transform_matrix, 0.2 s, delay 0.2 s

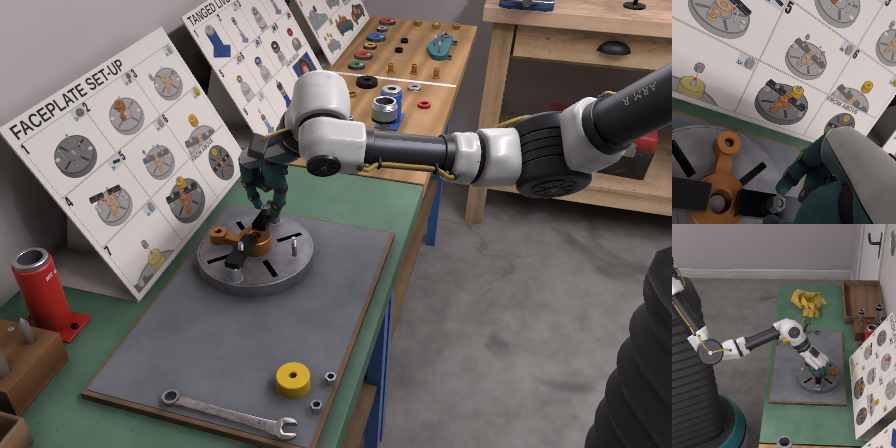R 475 -545 88, 0 0 -100, 64 -77 0, 10, tips 15 29 124, 15 64 126, 6 43 74, -10 40 66, -22 39 59. Base. Camera 520 268 633, -15 -80 -58, -98 19 0
matrix: 0.766 0.642 -0.002 0.475 0.642 -0.766 0.004 -0.545 0.001 -0.004 -1.000 0.088; gripper: 0.010; thumb: 0.015 0.029 0.124; index: 0.015 0.064 0.126; middle: 0.006 0.043 0.074; ring: -0.010 0.040 0.066; little: -0.022 0.039 0.059
base: 0.000 0.000 0.000

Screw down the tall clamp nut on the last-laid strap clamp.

matrix: 0.843 0.538 0.006 0.473 0.539 -0.843 -0.006 -0.545 0.002 0.008 -1.000 0.087; gripper: 0.003; thumb: 0.015 0.033 0.124; index: 0.016 0.058 0.126; middle: 0.006 0.044 0.073; ring: -0.010 0.040 0.065; little: -0.021 0.039 0.059
